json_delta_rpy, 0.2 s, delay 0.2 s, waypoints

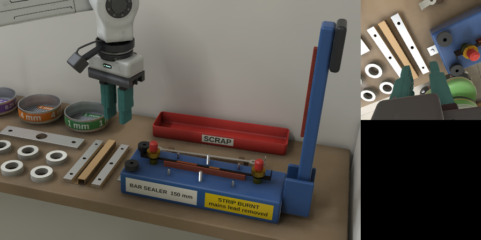R 813 -215 130, 0 0 -100, -43 -90 0, 26. Camera -92 -416 618, 88 8 -48, 10 -99 3

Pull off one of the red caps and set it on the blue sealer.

{"arm": {"position": {"x": -11.9, "y": -49.0, "z": 1.7}, "rotation": {"roll": 0.0, "pitch": 0.0, "yaw": -13.5}}}
